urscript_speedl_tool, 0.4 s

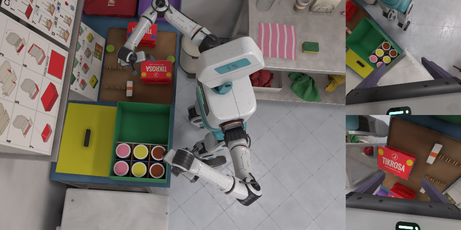R -129 1639 797, 24 93 28, -95 28 -12, 128. L 63 1342 170, 0 100 0, 79 0 -61, 128. Base. Camera 1836, 3 96 29, 100 -3 0

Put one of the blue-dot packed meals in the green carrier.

speedl(in_tool([-0.132, -0.012, 0.038, -0.15, -0.05, -0.67]), a=5) # right
rq_move(0) # right
speedl(in_tool([0.000, 0.000, 0.000, 0.00, 0.00, 0.00]), a=5) # left
rq_move(0) # left
set_base([0.000, 0.000, 0.000])
